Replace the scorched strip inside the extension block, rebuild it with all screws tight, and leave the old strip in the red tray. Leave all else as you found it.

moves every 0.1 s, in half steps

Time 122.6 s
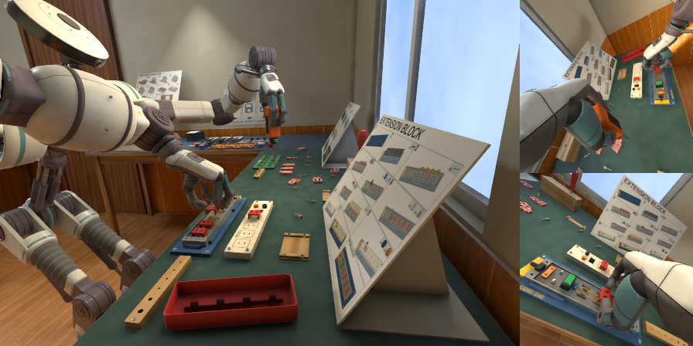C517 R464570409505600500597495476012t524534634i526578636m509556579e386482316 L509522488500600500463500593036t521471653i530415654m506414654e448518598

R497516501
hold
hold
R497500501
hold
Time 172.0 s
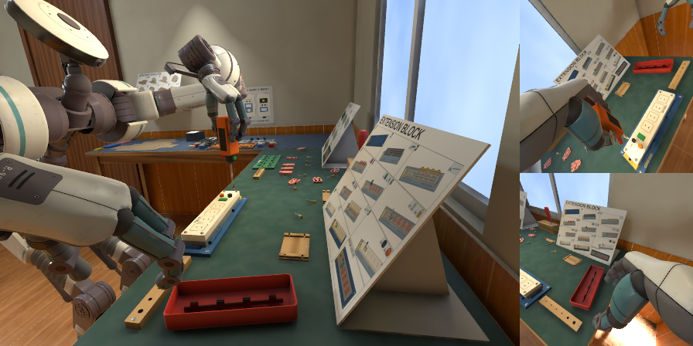C517 R458544314499591542600500502080t521508653i530608655m506608655e320501298 L475525439501600502424500565036t522471653i531415654m506415654e468491566

L511498553500508500500
L507500529501504503500
L505506513502502501500
L504512506
L501508503
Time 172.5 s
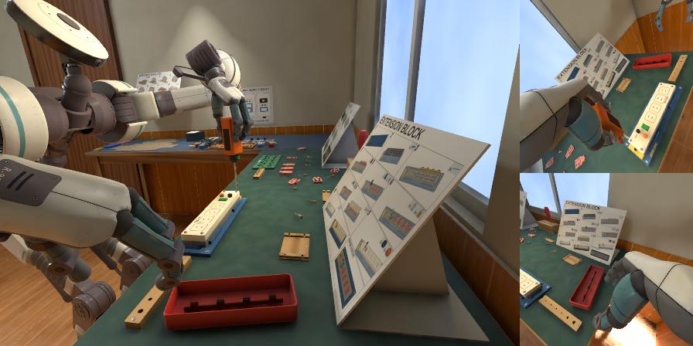C517 R458544314499591542600500502080t521508653i530608655m506608655e320501298 L477527445501600502426499567036t522471653i531415654m506415654e464494575

hold
hold
hold
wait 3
L497500501501500503500
L497502501
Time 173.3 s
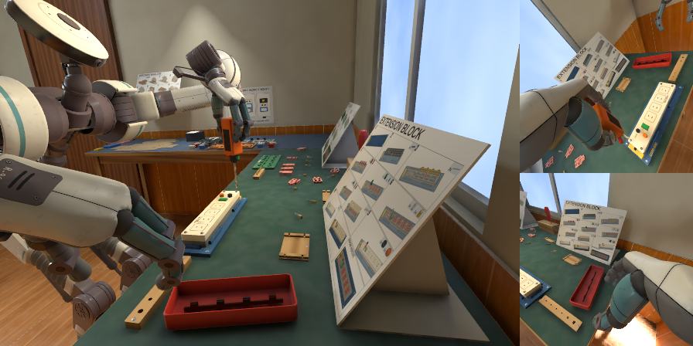C517 R458544314499591542600500502080t521508653i530608655m506608655e320501298 L477527445500600502426499567036t522471653i531415654m506415654e464494575

L499508502501502503500
L500510500
L500512500
L500512500
L500512500
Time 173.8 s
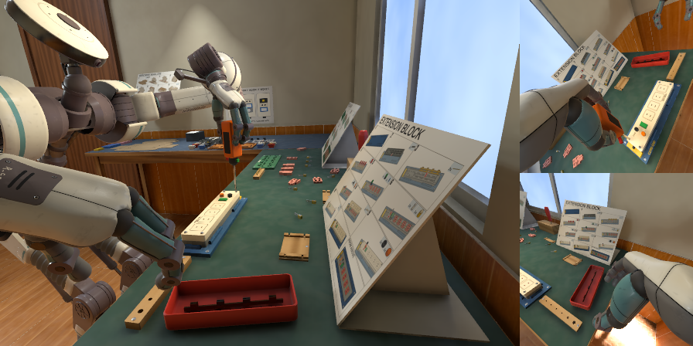C517 R458544314499591542600500502080t521508653i530608655m506608655e320501298 L477529445499600502426498567036t522471653i531415654m506415654e464496576

L500514500
hold
hold
L502516501
hold
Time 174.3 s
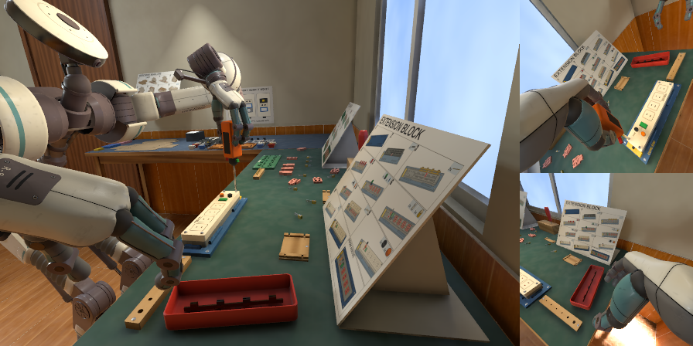C517 R458544314499591542600500502080t521508653i530608655m506608655e320501298 L477530445499600502426498567036t523471653i531415654m506415654e464496575

L499518502
hold
Lt502469491
hold
hold
